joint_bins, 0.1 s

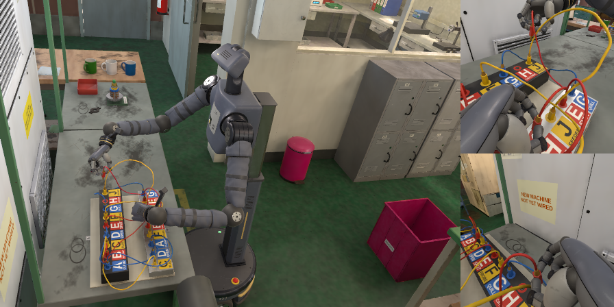R joints 47 4 -37 69 62 -58 11, 616 106 155, -24 60 -76, 86 49 12, 2, tips 18 34 107, 19 57 108, 7 45 63, -10 43 56, -22 41 51. L joints 5 36 4 95 87 -82 -15, 440 256 70, -33 -58 -74, -86 51 -2, 2, tips 17 -34 107, 18 -57 109, 6 -45 62, -10 -44 56, -22 -42 51. Torso joints 783. Base. Camera 569 1496 1237, -29 -78 -55, -96 26 14

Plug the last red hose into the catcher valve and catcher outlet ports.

128 128 128 128 128 128 128 0 128 128 128 128 128 128 128 128 128 128 128 128 128 128 128 129 127 127 122 131 126 127 0 128 128 128 128 128 128 128 128 128 128 128 128 128 128 128 128 128 128 128
